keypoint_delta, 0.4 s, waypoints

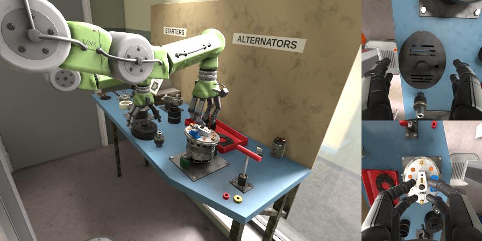R 96 315 664, 1 100 -1, -80 0 -59, 23, tips 19 -19 146, 18 19 146, -18 17 145, -18 -16 145. L -156 440 886, 0 100 -1, 81 1 59, 126, tips 18 73 147, 18 -74 147, -18 -74 146, -18 74 147. Base. Camera 500, 2 43 90, 100 -4 0

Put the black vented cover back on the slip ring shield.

R543480426502501503495501497t500499500i500500500m500503501r500496501 L499499500501500500501501500t500500500i500500500m500501501r500500500 B500500500
